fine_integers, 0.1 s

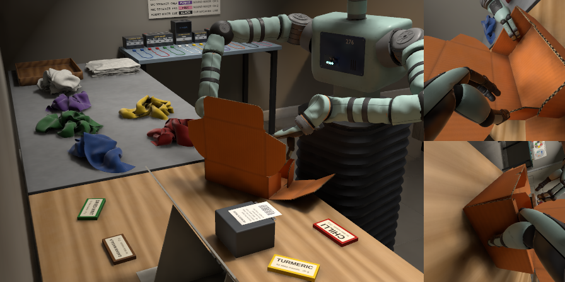R 525 -140 28, 41 11 -91, -22 97 2, 5, tips 11 45 103, 17 62 105, 4 62 105. L 494 102 108, 37 10 -92, -57 81 -14, 26, tips 12 -20 104, 17 -59 105, 3 -59 106. Base. Camera 1447 1009 686, -57 -74 -37, -79 62 -2
52533,-14013,2776,-2987,26944,943,461,1126,4521,10283,1718,6237,10532,375,6246,10510,49389,10241,10833,-8570,26143,-276,2590,1237,-2021,10430,1724,-5851,10517,304,-5892,10553,0,0,0

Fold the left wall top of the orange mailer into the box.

52531,-14024,2202,-3030,26857,895,0,1498,6212,9481,1739,5802,10443,354,5521,10308,49485,10250,10780,-8573,26160,-272,2621,1179,-2037,10418,1727,-5861,10518,305,-5932,10555,-16,4,1
